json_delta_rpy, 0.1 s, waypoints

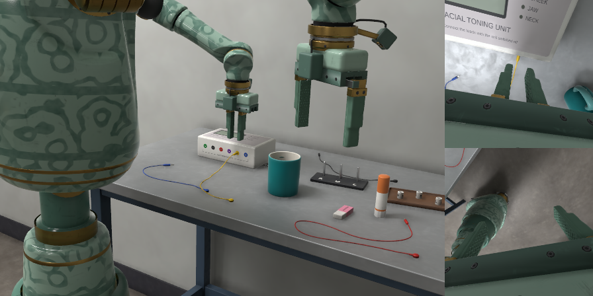R 311 -433 1092, 0 0 -100, 0 -100 0, 110. L 506 209 895, -1 0 -100, 48 -88 -1, 22. Base. Camera -183 -1068 1296, 43 85 -29, 89 -45 2

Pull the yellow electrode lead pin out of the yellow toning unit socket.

{"right": {"position": {"x": 0.0, "y": -0.4, "z": 0.1}}, "left": {"position": {"x": 0.3, "y": 2.9, "z": -30.4}, "rotation": {"roll": 0.0, "pitch": 0.1, "yaw": -0.6}}, "base": {"forward": 0.0, "left": 0.2, "turn_left": 0.0}}
